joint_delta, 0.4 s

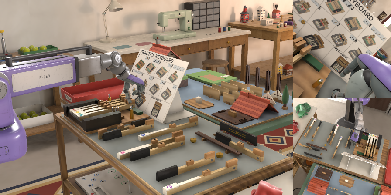R joints -26 86 108 -15 -52 25, 689 279 129, 0 -1 -100, 99 10 0, 19, tips 15 21 122, 15 74 123, 6 36 87, -9 31 78, -18 32 70. Torso joints 687. Base. Camera -21 -1326 714, 41 86 -31, 90 -44 -4

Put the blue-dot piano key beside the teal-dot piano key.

R611500518577521366501t500500500i500501500m500500500r500500500l500500502 B500500500
